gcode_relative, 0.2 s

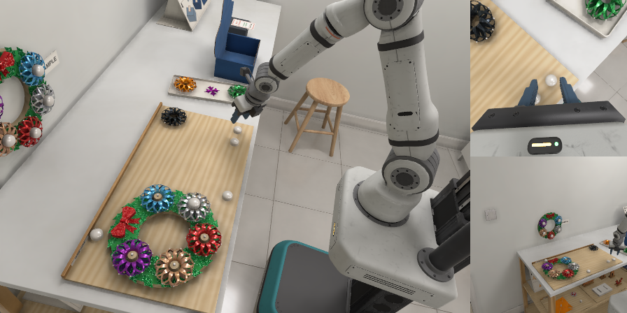R 548 -179 879, 29 -20 -93, -59 -81 -1, 42. Camera 398 684 1591, 11 -69 -72, -94 -30 14

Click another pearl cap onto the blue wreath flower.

G91 G1 X-0.4 Y-6.1 Z-19.4 A0.2 B0.2 C-0.6 S42.1
